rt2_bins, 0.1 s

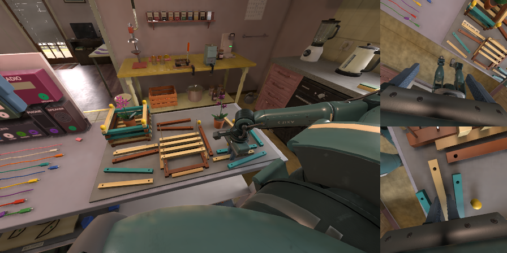R 284 -370 28, 0 0 -100, 95 -31 0, 15. L 385 160 405, 0 0 -100, 0 -100 0, 110. Base. Head -31 43. Camera 100 -43 513, 62 -38 -68, -52 -85 0

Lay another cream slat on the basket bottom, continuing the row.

0 128 128 133 128 128 128 255 128 128 128 128 128 128 0 128 128 128 128 128
